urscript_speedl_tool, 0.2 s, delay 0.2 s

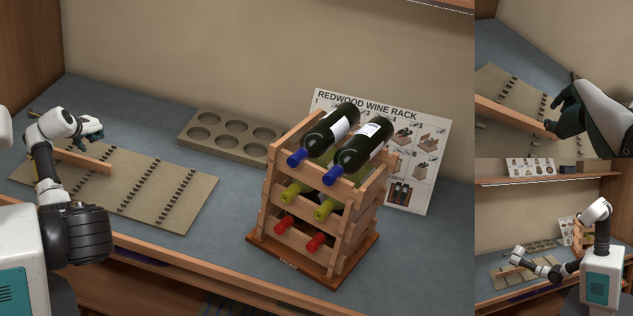R -334 1157 1521, 9 97 21, 42 -23 88, 11, tips 15 28 125, 15 65 126, 6 44 75, -10 40 66, -21 39 59. Base. Camera 1262, 6 61 79, 100 -10 0

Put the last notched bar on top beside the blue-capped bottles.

speedl(in_tool([0.020, -0.005, 0.010, 0.03, 0.01, -0.05]), a=5)
rq_move(226)
set_thumb([0.000, 0.000, 0.000])
set_index([0.000, 0.000, 0.000])
set_middle([0.000, 0.000, 0.000])
set_ring([0.000, 0.000, 0.000])
set_little([0.000, 0.000, 0.000])
set_base([0.000, 0.000, 0.00])
